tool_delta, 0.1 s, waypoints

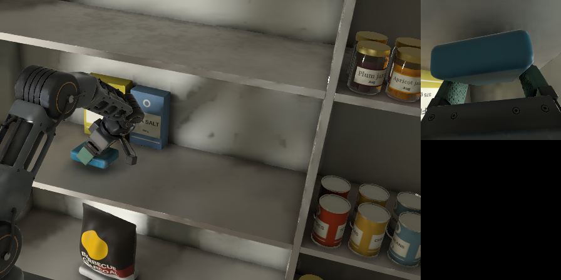R -270 713 1232, -54 81 21, -36 0 -93, 80. Camera 760, 4 46 88, 100 -9 0

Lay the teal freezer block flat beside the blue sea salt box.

R540472472516500522497
